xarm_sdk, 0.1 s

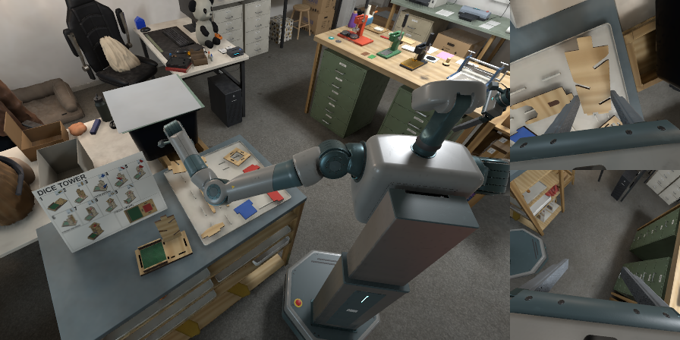R 529 -379 360, 39 33 -86, 88 -39 25, 128. L 292 836 112, 21 -11 -97, 87 48 14, 75. Base. Camera -572 422 1087, 66 8 -75, 14 -99 2
right.set_servo_cartesian([528.7, -378.6, 359.7, 163.6, -26.3, 73.4])
right.set_gripper_position(850)
left.set_servo_cartesian([291.9, 836.4, 111.8, 171.8, 11.2, 117.3])
left.set_gripper_position(497)
base.move(0.0, 0.0, 0.0)

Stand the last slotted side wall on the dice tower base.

right.set_servo_cartesian([528.7, -378.6, 359.6, 163.6, -26.3, 73.4])
left.set_servo_cartesian([253.3, 810.4, 141.7, 168.4, 4.3, 108.3])
left.set_gripper_position(431)
